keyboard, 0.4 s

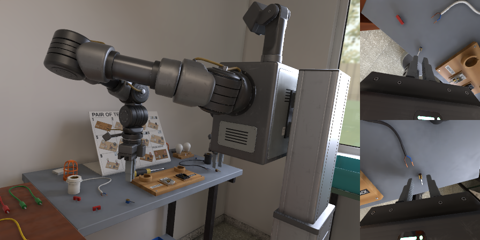R 227 368 1219, 0 100 0, 76 0 65, 34. L -143 307 797, 1 100 0, 19 0 98, 13. Base. Camera 403, 1 12 99, 100 -9 0

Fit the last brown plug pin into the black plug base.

R> d1 f12 e2 x14
